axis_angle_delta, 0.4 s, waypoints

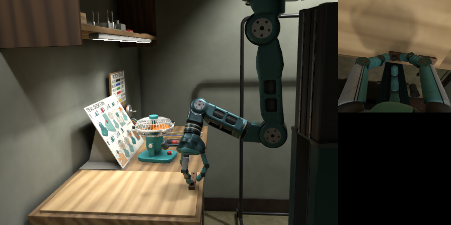R 317 -3 48, 0 0 -100, -48 -88 0, 28, tips 0 -22 152, 19 11 153, -19 11 152. Base. Camera 383 1102 495, 1 -98 -19, -100 0 -3

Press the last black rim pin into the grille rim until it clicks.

position: 0.0 0.0 -1.1; rotation: -0.52 -0.15 -0.84 0.3; gripper: 2.8; thumb: 0.0 -0.1 0.0; index: 0.0 0.0 0.0; middle: 0.0 0.0 0.0
